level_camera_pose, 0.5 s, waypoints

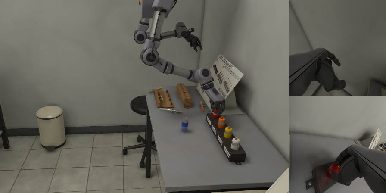R 417 737 1424, 0 100 0, 70 0 -71, 23, tips 14 27 124, 22 67 125, 5 64 125, -11 40 61, -27 38 56. L 420 573 2144, 39 88 -27, -57 0 -82, 28, tips 15 -17 125, 23 -76 126, 5 -43 74, -11 -40 66, -27 -38 59. Base. Camera 826, 1 42 91, 100 -1 0
R604684606500600500570500429023t500500500i500500500m500500500r500500500l500500500 L605643786539588473443500418028t500500500i500500500m500500500r500500500l500500500 B500500500

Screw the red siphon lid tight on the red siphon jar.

R602685605506600502570497429008t504524492i499485496m500488496r500501495l500501497 Lm500500499
